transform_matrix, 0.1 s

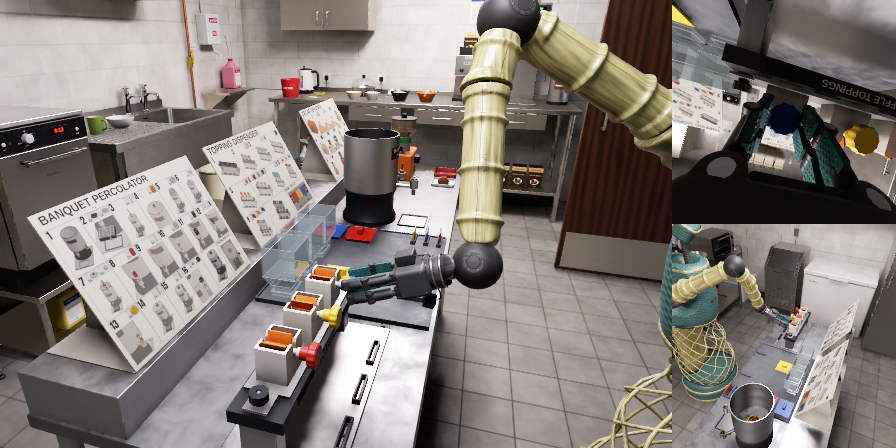R 764 55 165, 94 -8 -34, 9 100 0, 38. Base. Camera 642 829 614, 19 -91 -38, -98 -21 0
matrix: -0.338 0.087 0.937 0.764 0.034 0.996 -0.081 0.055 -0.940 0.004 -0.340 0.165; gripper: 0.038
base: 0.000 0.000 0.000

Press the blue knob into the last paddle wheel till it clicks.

matrix: -0.342 0.090 0.935 0.759 0.034 0.996 -0.083 0.056 -0.939 0.003 -0.344 0.165; gripper: 0.027
